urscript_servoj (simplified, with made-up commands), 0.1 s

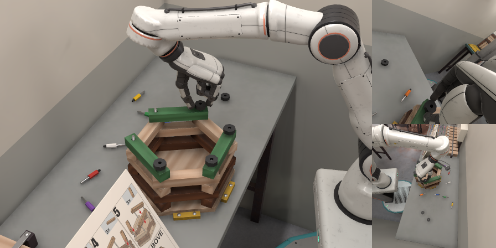R joints 5 25 76 -77 149 92, 533 -121 183, 0 0 -100, -94 -35 0, 16, tips 20 40 176, 22 92 179, 10 64 89, -15 61 79, -31 59 73. Torso joints 405. Base. Camera 424 879 969, 11 -75 -65, -99 -15 0
servoj([0.0926, 0.4280, 1.3253, -1.3496, 2.5970, 1.5976])
rq_move(224)
set_thumb([0.020, 0.040, 0.176])
set_index([0.022, 0.092, 0.179])
set_middle([0.010, 0.064, 0.089])
set_ring([-0.015, 0.061, 0.079])
set_little([-0.031, 0.059, 0.073])
set_torso([0.405])
set_base([0.000, 0.000, 0.0000])

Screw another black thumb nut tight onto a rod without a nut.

servoj([0.0922, 0.4273, 1.3268, -1.3501, 2.5981, 1.5969])
rq_move(223)
set_thumb([0.020, 0.039, 0.176])
set_index([0.021, 0.094, 0.177])
set_middle([0.010, 0.064, 0.091])
set_ring([-0.015, 0.061, 0.080])
set_little([-0.031, 0.059, 0.074])
set_base([0.000, 0.000, -0.0003])
